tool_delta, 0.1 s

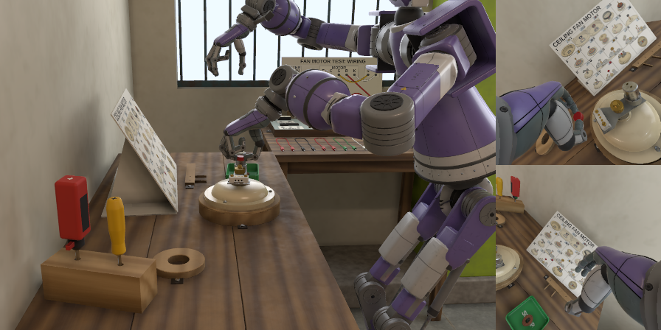R -57 176 1540, 0 100 0, -95 0 -32, 62, tips 15 8 124, 24 85 125, 6 85 125, -10 40 66. L -15 352 1181, -3 100 0, 100 3 -6, 6, tips 18 -32 106, 18 -60 108, 7 -45 63, -10 -43 56. Base. Camera 509, 0 29 96, 100 -1 0

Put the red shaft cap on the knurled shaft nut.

R500500500500500500501t500499500i500499500r500500500 L549494503500500500494t500498498i501506498m500500501r500501501 B500500500
